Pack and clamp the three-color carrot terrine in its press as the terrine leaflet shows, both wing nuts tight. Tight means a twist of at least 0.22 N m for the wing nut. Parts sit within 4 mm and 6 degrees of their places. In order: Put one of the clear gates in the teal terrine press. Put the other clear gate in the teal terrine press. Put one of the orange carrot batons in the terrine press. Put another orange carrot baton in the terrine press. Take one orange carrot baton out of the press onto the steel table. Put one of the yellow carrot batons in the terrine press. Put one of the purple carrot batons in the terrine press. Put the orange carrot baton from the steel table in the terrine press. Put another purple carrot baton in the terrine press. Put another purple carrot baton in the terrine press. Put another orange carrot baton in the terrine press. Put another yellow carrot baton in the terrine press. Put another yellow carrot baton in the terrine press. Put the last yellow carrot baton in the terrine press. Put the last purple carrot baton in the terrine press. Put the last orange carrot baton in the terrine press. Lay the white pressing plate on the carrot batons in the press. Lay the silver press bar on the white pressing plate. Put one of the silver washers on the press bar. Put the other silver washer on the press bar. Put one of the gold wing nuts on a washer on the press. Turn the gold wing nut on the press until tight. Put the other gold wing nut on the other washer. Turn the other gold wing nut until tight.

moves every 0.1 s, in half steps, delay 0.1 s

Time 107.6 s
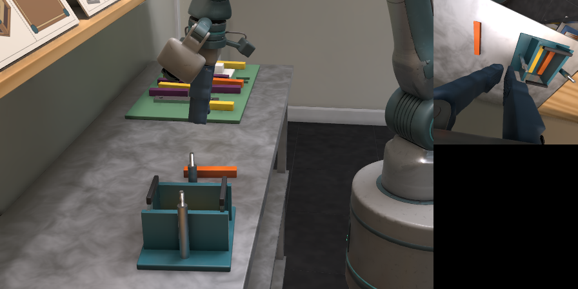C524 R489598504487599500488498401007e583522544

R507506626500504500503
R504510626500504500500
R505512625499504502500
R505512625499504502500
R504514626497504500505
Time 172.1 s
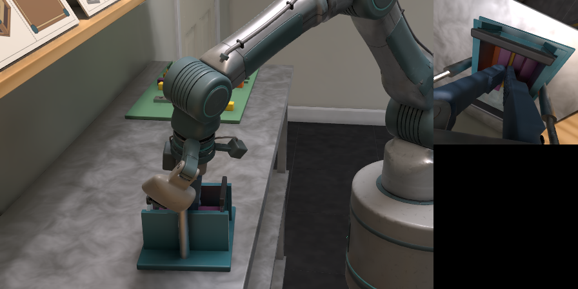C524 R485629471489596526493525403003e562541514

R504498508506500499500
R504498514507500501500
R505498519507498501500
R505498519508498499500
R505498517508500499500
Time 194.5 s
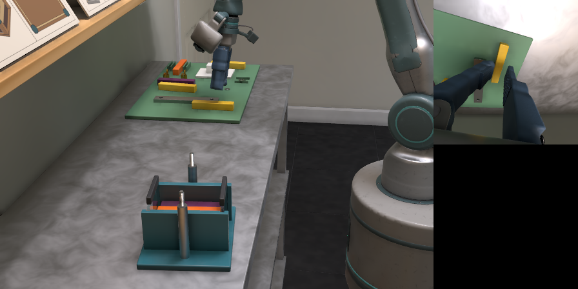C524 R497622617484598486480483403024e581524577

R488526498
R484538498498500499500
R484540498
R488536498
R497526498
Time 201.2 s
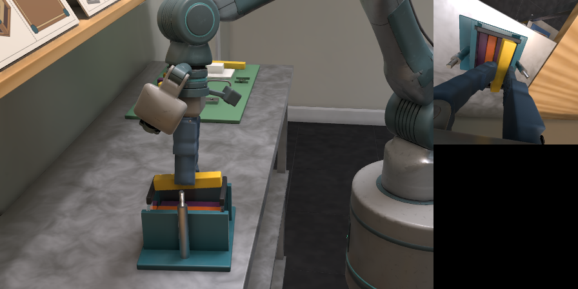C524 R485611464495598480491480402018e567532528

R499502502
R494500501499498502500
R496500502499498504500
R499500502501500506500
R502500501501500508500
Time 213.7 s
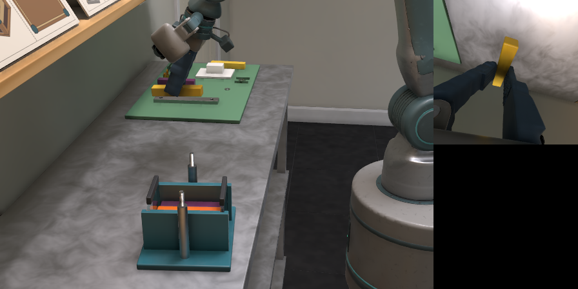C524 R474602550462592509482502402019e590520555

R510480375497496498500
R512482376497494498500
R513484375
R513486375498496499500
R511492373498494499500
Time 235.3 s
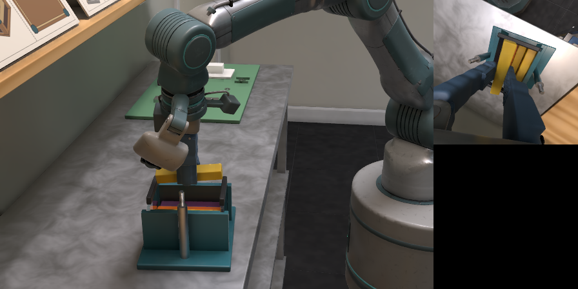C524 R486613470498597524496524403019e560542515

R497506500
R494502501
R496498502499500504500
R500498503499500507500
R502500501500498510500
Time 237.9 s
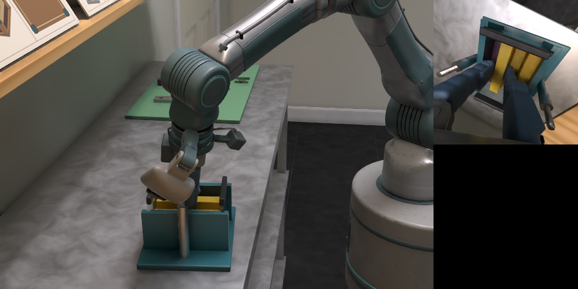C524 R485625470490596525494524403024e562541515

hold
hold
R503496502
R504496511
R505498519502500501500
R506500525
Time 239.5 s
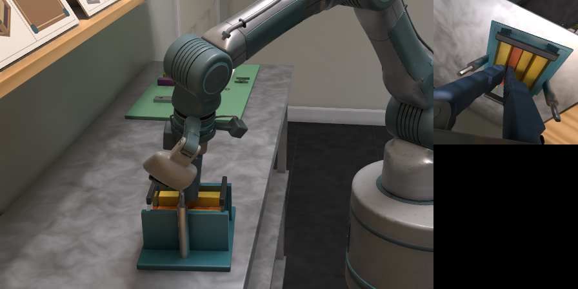C524 R486621474489596525494524403004e564538518

R503460477473500502500
R503470474470500502500
R504474485478502503500
R503472502489502501500
R502462530498502503500
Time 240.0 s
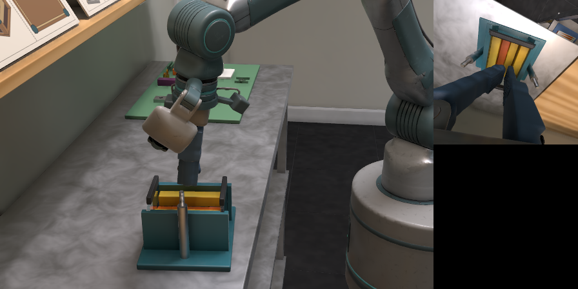C524 R486611468488599503493502400004e569533524

R498452557502502504500
R497452587505502504500
R494460607506504505504
R492472619503504505500
R493484625502502507506
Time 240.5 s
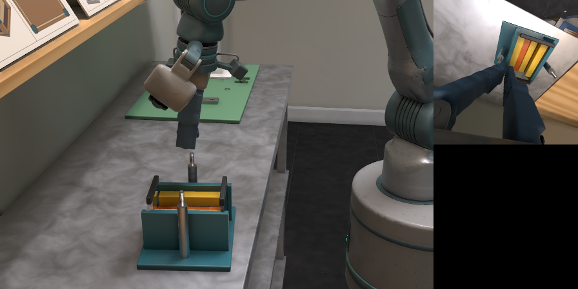C524 R485601486484599504491503400004e575527534

R493496627503502505500
R494502626503504505500
R493506625502504507500
R494508626502502507505
R494512626503502505500
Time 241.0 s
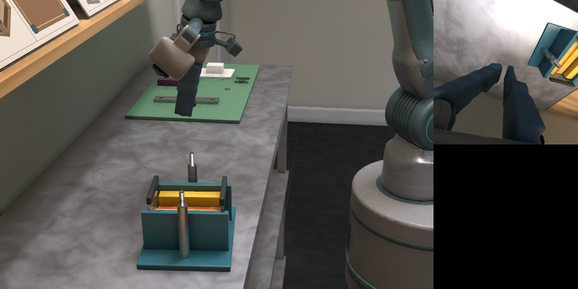C524 R482600520479598506488503401009e584522547

R493514625503502505500
R493516625502502507500
R493518625502502507505
R493518625501502506500
R491518626501502506503
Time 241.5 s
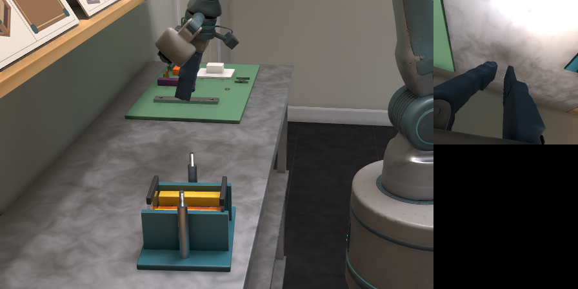C524 R479605554474596507486503401019e588520555

R493518625502504507500
R493520625
R493520625502502504500
R490520625502502507503
R493520625502502507500
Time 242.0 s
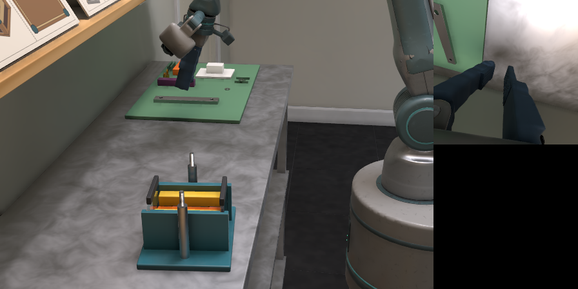C524 R477610588470595507484502401022e585521563

R493520625501502506500
R491522623501502506500
R491522623502504507500
R491520623502504507500
R491520623501502506500
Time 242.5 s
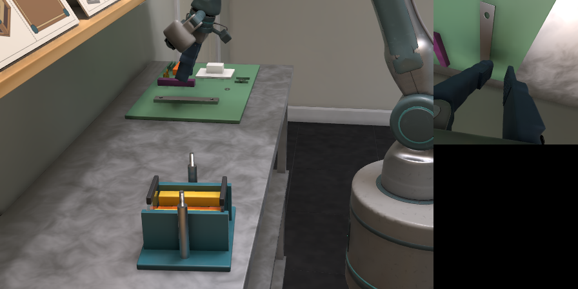C524 R474617621465593507482501402025e577525575

R489522622501502506500
R489522622502502507500
R493518612502502507500
R494516597501502506500
R495512570
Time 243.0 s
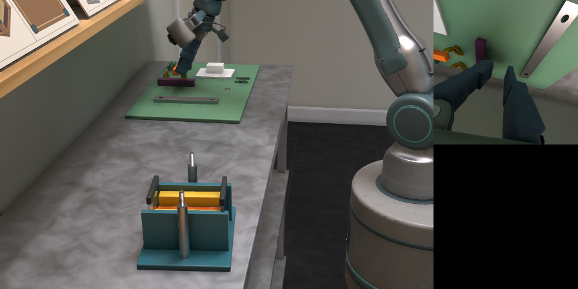C524 R471623654460591508481500402025e568534592

R495506545503502502500
R498500519
hold
hold
hold
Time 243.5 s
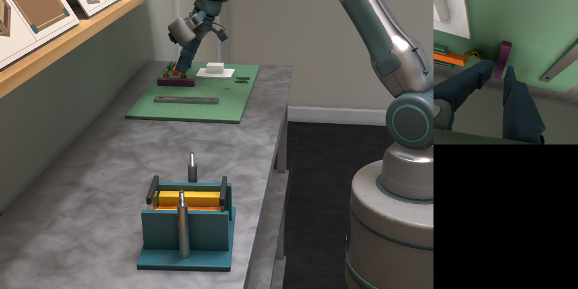C524 R471625666459591508480500402025e565539599

hold
hold
R498496496
hold
R501498496
hold
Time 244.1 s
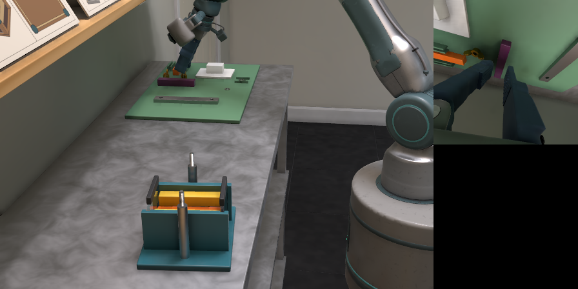C524 R470625665459591509479500402025e565539598

hold
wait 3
R493508499
R483520502499498502500
R476530504
R478534505502498501500
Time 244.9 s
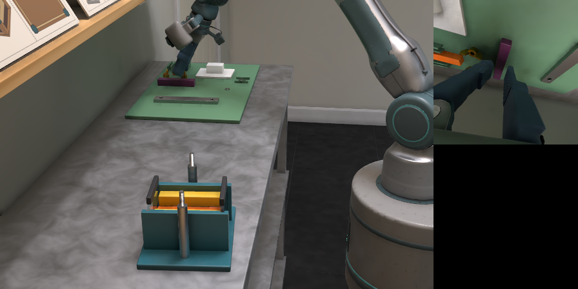C524 R468628666458590508480499402025e563540600

R482530503502498501500
R489522501
R494510501
hold
hold
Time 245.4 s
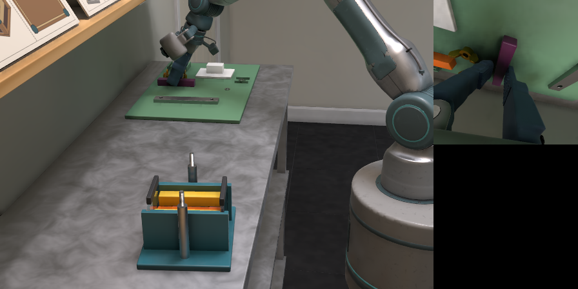C524 R464635667458590508481500402025e559545602

R502496497500500500486
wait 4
R501498498500500500492
hold
hold
R501480498
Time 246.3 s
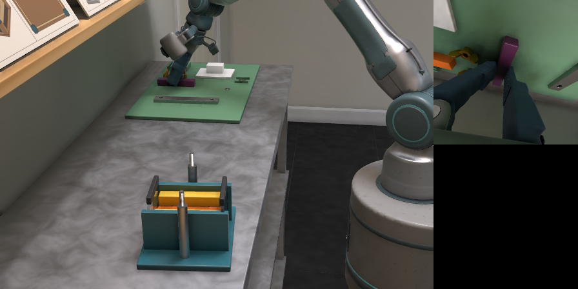C524 R464634667458590508481500402019e559545603

R501464496
R502458488
R503466477
R506472451503498500500
R509476425
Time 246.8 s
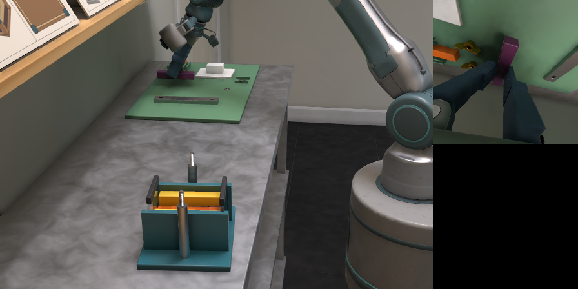C524 R464628665458590508481500402019e561542600

R510474398503498500500
R511472383504498498500
R512470376504498498500
R512470376503498500500
R512470376501498498500
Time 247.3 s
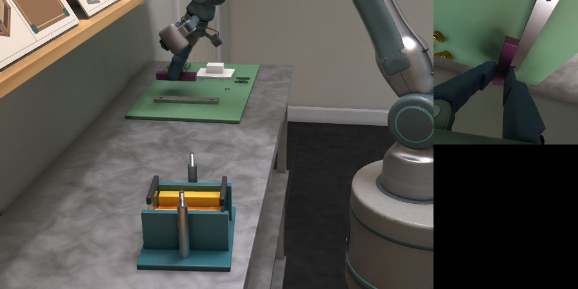C524 R467621638458590511483504402019e570530583

R512470376502498497500
R512470376502496497500
R512470376502496497500
R512470376
R511470378502498497500
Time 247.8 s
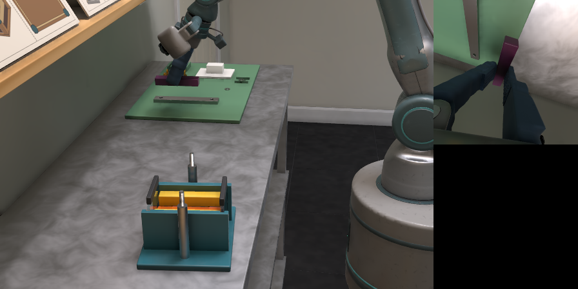C524 R469614604459590513485507401019e581523567

R511470378502498497500
R511470378502498497500
R511470378501496498500
R511472378500496497500
R511472378501498496500
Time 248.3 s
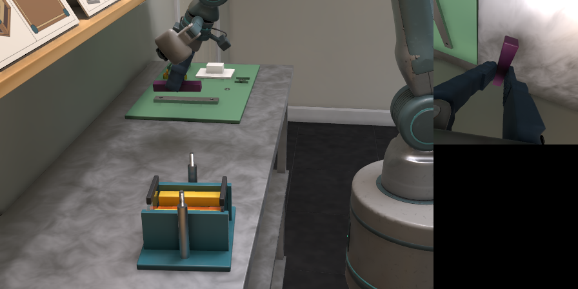C524 R472606571461591515487511401019e589520558

R509472377502498497500
R510474375502498497500
R512476376501496498500
R512478376501496498500
R512478376501498496500
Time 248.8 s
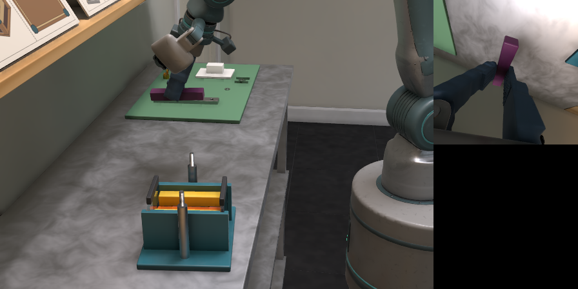C524 R475600537463591517489514402019e589520551

R510482375501498496500
R511488373502496497500
R514496373
R516502374501498498500
R518516378501496496500
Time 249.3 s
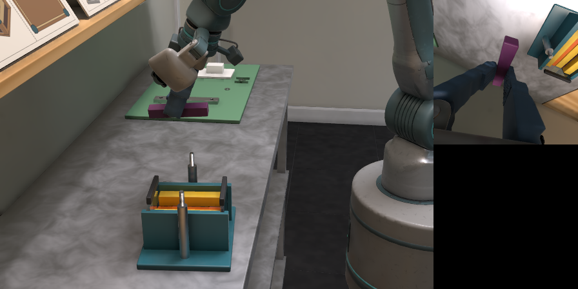C524 R478596503465592519492517402019e582524539

R518530384
R519544400500498497500
R519550418501498498500
R515542443
R512528466498498499500
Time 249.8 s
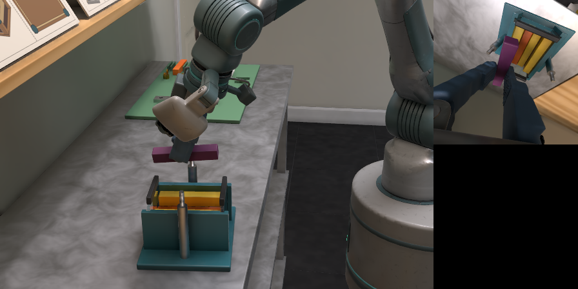C524 R483606474467592521494520402019e574531523

R508512486
hold
hold
hold
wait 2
R503498502
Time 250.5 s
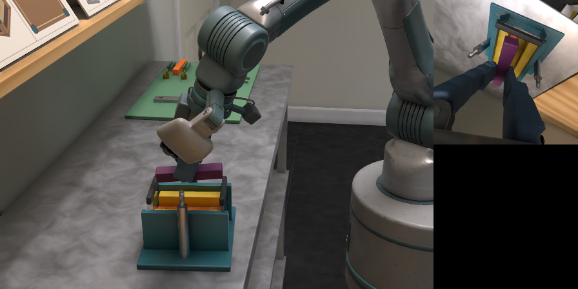C524 R484610469467592520495519402019e573532521

R503498505
hold
hold
R503496500
hold
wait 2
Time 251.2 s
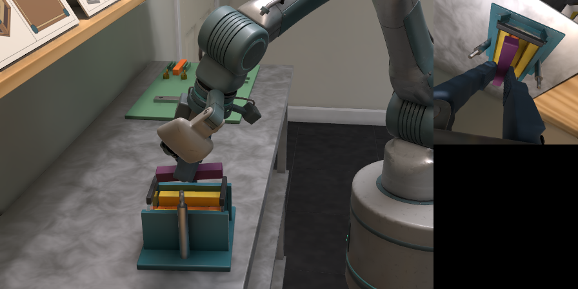C524 R484610469467592520495519402019e573532521

hold
R502500501502498501500
R502506501
R502508501
R502508501
R499504502
R496500502
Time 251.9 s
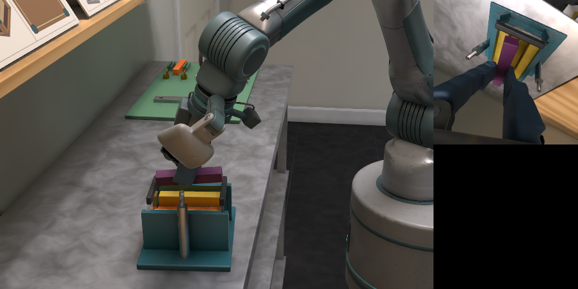C524 R484612469467592520496520402019e573532520

R496498502500500503500
R499500502501500506500
R502500501500498510500
R503500500500498513500
R504502501501500508500
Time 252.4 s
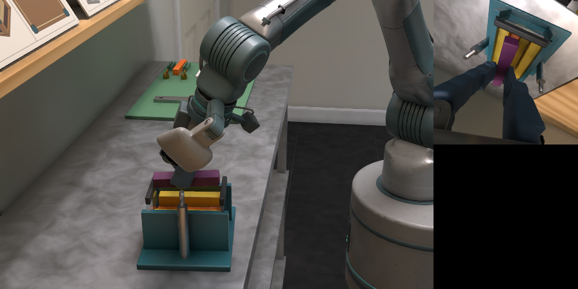C524 R483613470463591520495520402019e573532521

R504504501501500506500
R504510501
R506514502
R504524501
R503532500
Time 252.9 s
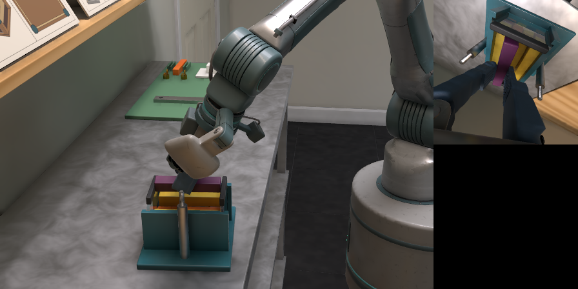C524 R483616470459589520495520402019e575531521

R503534500
R504526501
R503514502
hold
hold
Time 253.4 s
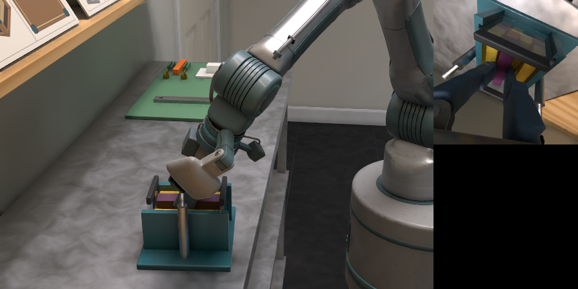C524 R483624470459589520495520402019e573533519

R503496500
R503496500500500500510
R503496500500500500505
hold
hold
hold
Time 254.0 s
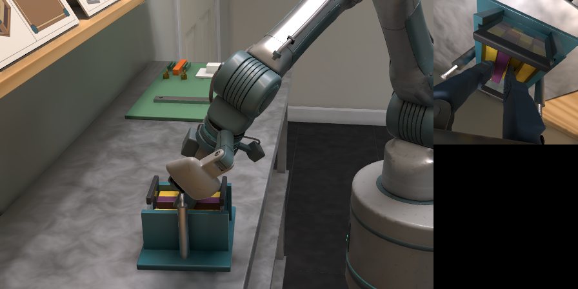C524 R483624469459589520495520402024e573533519

R502492501
R502488501500500500483
R503490502
hold
hold
hold
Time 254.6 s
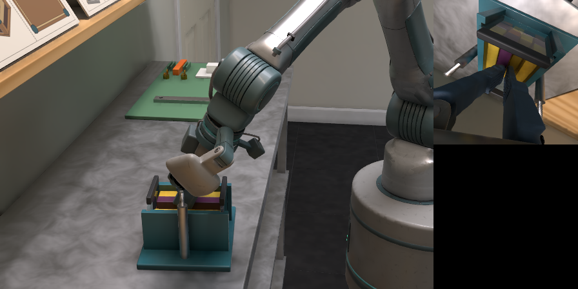C524 R483623470459589520495520402004e574532519

R507500503503502500500
R511502506504502501500
R509502505504502501500
hold
hold
hold
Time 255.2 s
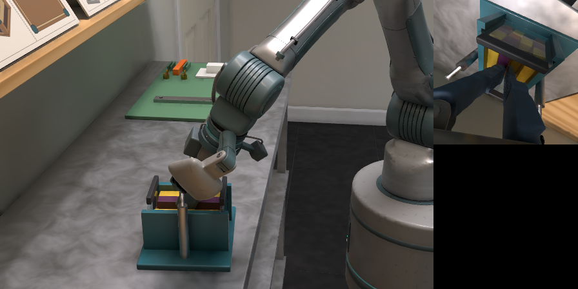C524 R485623470459588523493522403004e574533519

R502496497
R503492493
R503480493499500502500
R502464494497500500500
R502456494491500495500
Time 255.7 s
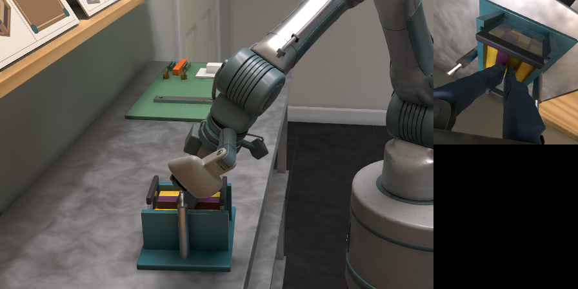C524 R485621469459588523493522403004e574533518

R505458494486500492500
R507468498479502481500
R508478499477504468500
R507484498478504467500
R508484499481504472500
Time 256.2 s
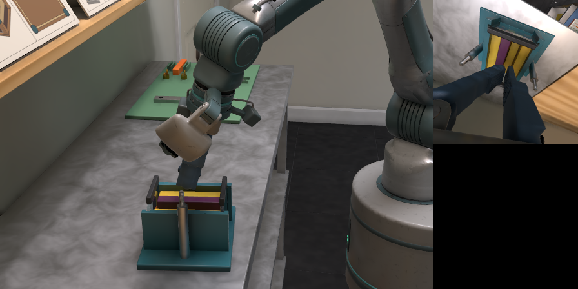C524 R485612468475597508494507400004e573531523

R506476512490506484500
R502468530501510493500
R499458556510518497500
R496450582516524500500
R496456604519528502500
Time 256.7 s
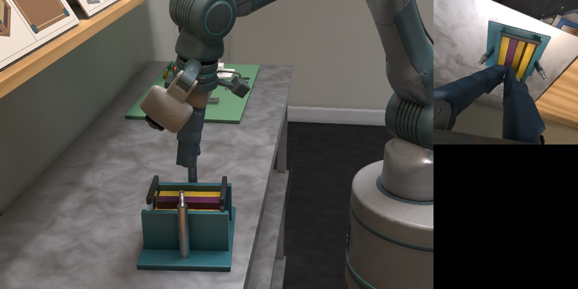C524 R485605476486599508483506402004e570531526

R495468619519530505500
R494480626518530507500
R494490629518528507505
R494500629517526508500
R494504629517526508506
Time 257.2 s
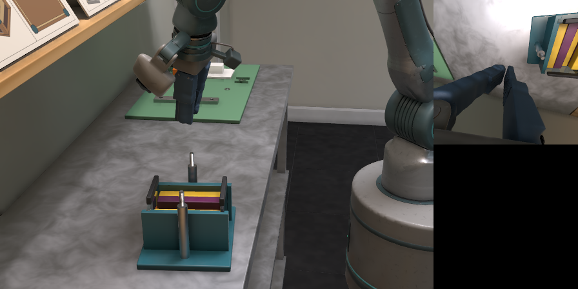C524 R483599508487595527458519411004e574527536

R494508629515526510500
R493510630515526510503
R495514632514524511500
R496516630514522511500
R494516629514522511500
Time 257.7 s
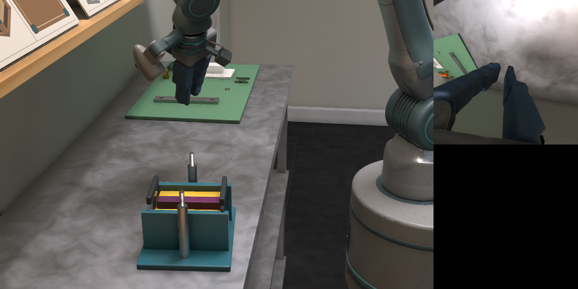C524 R481603543487590541436524427012e577524545

R494518629513522513505
R494520629513522513500
R494518629513522513500
R494520629513520513500
R494520629513520516504
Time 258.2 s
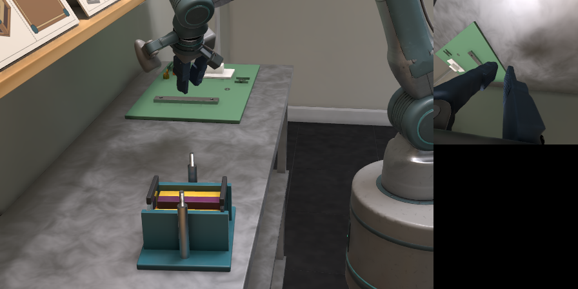C524 R479608578488584553420523444017e577524552

R494520629513520516500
R493520627512520514500
R493522627510520516500
R493520630510520516504
R493520630510518516500
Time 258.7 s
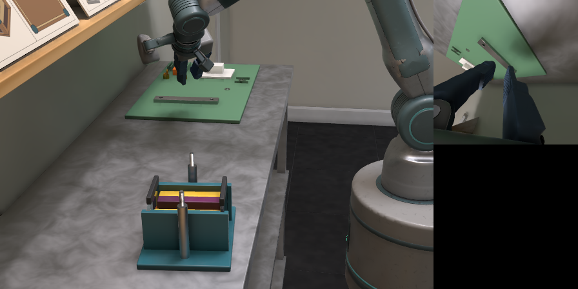C524 R476614612489577562408516463024e571526561

R492520629510518516500
R490518628509518517500
R489516627509520517500
R487514628508520516500
R484514628505518517500
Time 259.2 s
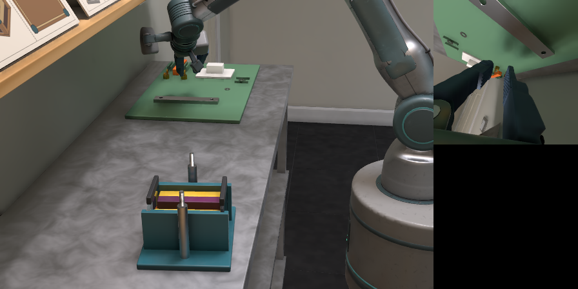C524 R473619647490571569402504482025e562532573

R484512628502520517500
R483510627502520517500
R481508626500520516500
R480506625498520516500
R479504616496520515500
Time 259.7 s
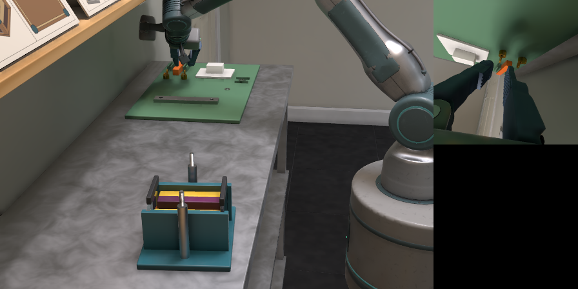C524 R468622682494571571400491501025e551544590

R479504601496518515500
R483502573497514510500
R489498545498510506500
R494498521
hold
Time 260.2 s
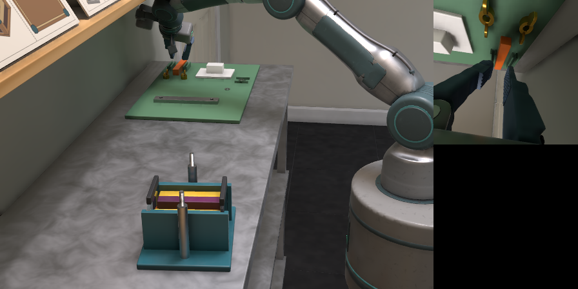C524 R464623703498574568403482516025e543561604

hold
hold
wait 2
R500496497
R499496494
hold
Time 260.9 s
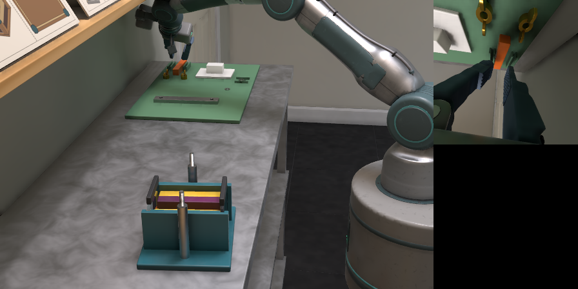C524 R464624703498573568403482516025e542562605

hold
hold
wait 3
R508502509499502494500
R515508520497502490500
R522514527497502485500
